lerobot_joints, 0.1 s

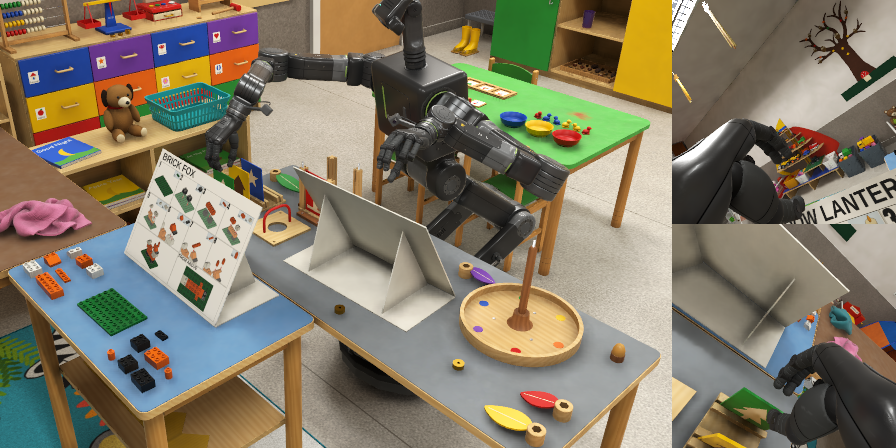R joints 106 24 -88 81 66 -66 47, 651 -49 906, 4 1 -100, 96 26 4, 23, tips 15 28 124, 23 66 125, 7 66 126, -10 40 66, -21 39 60. L joints 144 104 -108 140 24 -72 64, 442 475 1072, 67 37 -64, -56 -31 -77, 46, tips 15 -16 124, 24 -77 125, 6 -77 125, -10 -41 66, -22 -39 60. Torso joints 172. Base. Camera 1268 1744 1812, -41 -76 -51, -88 47 2
{"right_j1.pos": 105.7, "right_j2.pos": 23.9, "right_j3.pos": -88.1, "right_j4.pos": 81.3, "right_j5.pos": 66.4, "right_j6.pos": -66.4, "right_j7.pos": 47.2, "right_grip.pos": 24, "right_thumb_x.pos": 15.3, "right_thumb_y.pos": 27.8, "right_thumb_z.pos": 124.5, "right_index_x.pos": 23.4, "right_index_y.pos": 66.2, "right_index_z.pos": 125.3, "right_middle_x.pos": 6.6, "right_middle_y.pos": 65.8, "right_middle_z.pos": 125.7, "right_ring_x.pos": -9.8, "right_ring_y.pos": 40.5, "right_ring_z.pos": 66.4, "right_little_x.pos": -20.9, "right_little_y.pos": 38.7, "right_little_z.pos": 59.9, "left_j1.pos": 143.9, "left_j2.pos": 104.1, "left_j3.pos": -107.9, "left_j4.pos": 140.0, "left_j5.pos": 24.3, "left_j6.pos": -72.3, "left_j7.pos": 64.5, "left_grip.pos": 48, "left_thumb_x.pos": 15.0, "left_thumb_y.pos": -16.0, "left_thumb_z.pos": 124.3, "left_index_x.pos": 23.7, "left_index_y.pos": -77.1, "left_index_z.pos": 125.2, "left_middle_x.pos": 6.4, "left_middle_y.pos": -77.5, "left_middle_z.pos": 125.1, "left_ring_x.pos": -9.6, "left_ring_y.pos": -40.7, "left_ring_z.pos": 65.9, "left_little_x.pos": -21.5, "left_little_y.pos": -39.3, "left_little_z.pos": 59.6, "t1.pos": 171.6, "forward.pos": 0.0, "left.pos": 0.0, "turn_left.pos": 0.0}

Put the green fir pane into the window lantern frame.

{"right_j1.pos": 103.8, "right_j2.pos": 24.1, "right_j3.pos": -88.6, "right_j4.pos": 81.9, "right_j5.pos": 64.5, "right_j6.pos": -65.1, "right_j7.pos": 48.2, "right_grip.pos": 19, "right_thumb_x.pos": 15.3, "right_thumb_y.pos": 30.8, "right_thumb_z.pos": 124.0, "right_index_x.pos": 23.4, "right_index_y.pos": 64.2, "right_index_z.pos": 125.3, "right_middle_x.pos": 6.6, "right_middle_y.pos": 64.2, "right_middle_z.pos": 125.7, "right_ring_x.pos": -9.9, "right_ring_y.pos": 40.5, "right_ring_z.pos": 66.3, "right_little_x.pos": -20.6, "right_little_y.pos": 38.7, "right_little_z.pos": 60.1, "left_j1.pos": 143.9, "left_j2.pos": 104.1, "left_j3.pos": -107.9, "left_j4.pos": 140.0, "left_j5.pos": 24.3, "left_j6.pos": -72.3, "left_j7.pos": 64.5, "left_grip.pos": 48, "left_thumb_x.pos": 14.8, "left_thumb_y.pos": -15.9, "left_thumb_z.pos": 124.3, "left_index_x.pos": 24.1, "left_index_y.pos": -77.8, "left_index_z.pos": 125.2, "left_middle_x.pos": 6.4, "left_middle_y.pos": -78.2, "left_middle_z.pos": 125.0, "left_ring_x.pos": -9.6, "left_ring_y.pos": -40.7, "left_ring_z.pos": 66.0, "left_little_x.pos": -21.4, "left_little_y.pos": -39.0, "left_little_z.pos": 59.3, "t1.pos": 171.5, "forward.pos": 0.0, "left.pos": 0.2, "turn_left.pos": 0.0}
